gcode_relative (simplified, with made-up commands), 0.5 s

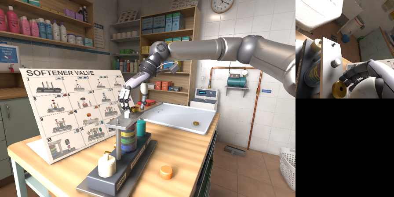R 489 -160 152, -1 -1 -100, 49 87 -1, 35, tips 12 15 104, 18 63 105, 4 63 105, -11 64 102. Base. Camera 232 201 271, 50 -85 -19, -86 -51 3

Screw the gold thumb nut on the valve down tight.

G91 G1 X0.8 Y0.5 Z0.1 A-0.2 B-0.2 C54.8 S25.8
M100 (thumb) 0.5 5.3 0.0
M100 (index) 0.0 -4.4 0.0
M100 (middle) 0.0 -5.1 0.0
M100 (ring) 0.0 -4.7 0.1
